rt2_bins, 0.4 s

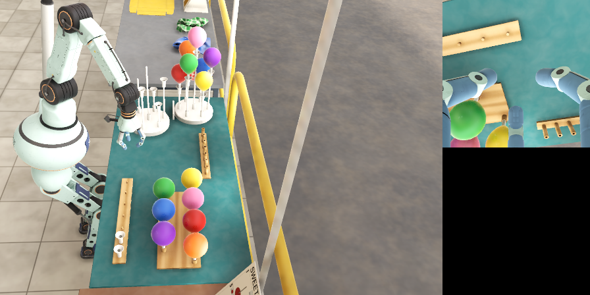R 240 -280 236, 0 0 -100, 79 62 0, 48, tips 0 -32 146, 28 16 146, -28 16 146. Base. Camera 143 -1703 1435, 26 72 -65, 96 -27 8

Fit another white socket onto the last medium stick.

0 110 59 101 128 127 124 168 128 128 128 128 128 128 128 128 128 128 128 128
